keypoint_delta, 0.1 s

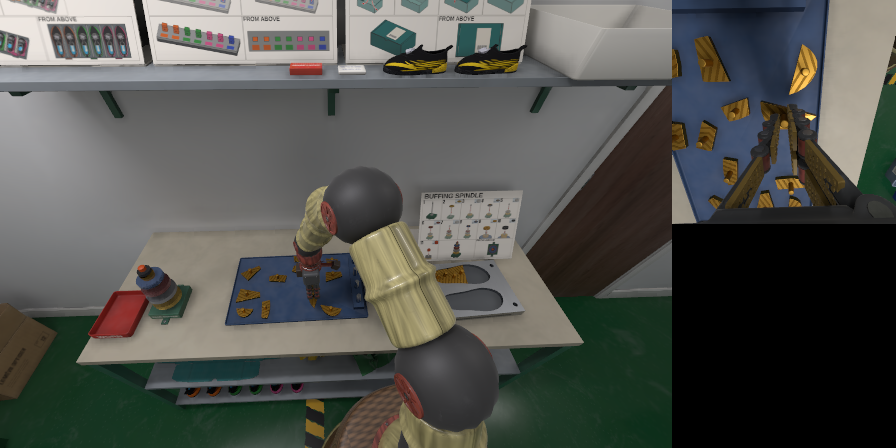R -77 860 496, 0 100 0, 9 0 -100, 10. Base. Camera 949, 0 72 70, 100 0 0

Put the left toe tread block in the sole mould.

R557460511507501494495500503 B500500500
